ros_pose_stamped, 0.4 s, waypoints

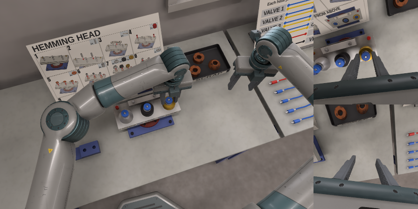R 538 -499 184, 1 0 -100, -27 -96 0, 66. L 563 -229 148, 0 0 -100, -5 -100 0, 38. Base. Camera 233 -95 959, 37 -9 -93, -24 -97 0
right_pose: {position: {x: 0.5383, y: -0.4986, z: 0.1841}, orientation: {x: -0.990, y: 0.138, z: -0.003, w: 0.001}}
right_gripper: {position: 0.0656}
left_pose: {position: {x: 0.5633, y: -0.2291, z: 0.1479}, orientation: {x: -1.000, y: 0.024, z: 0.001, w: 0.002}}
left_gripper: {position: 0.0385}
base: {forward: 0.0000, left: 0.0000, turn_left: 0.000}

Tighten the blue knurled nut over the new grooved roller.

right_pose: {position: {x: 0.5380, y: -0.4987, z: 0.1842}, orientation: {x: -0.990, y: 0.138, z: -0.003, w: 0.000}}
left_pose: {position: {x: 0.5633, y: -0.2286, z: 0.1484}, orientation: {x: -0.909, y: -0.417, z: -0.002, w: 0.001}}
base: {forward: 0.0000, left: -0.0001, turn_left: 0.000}
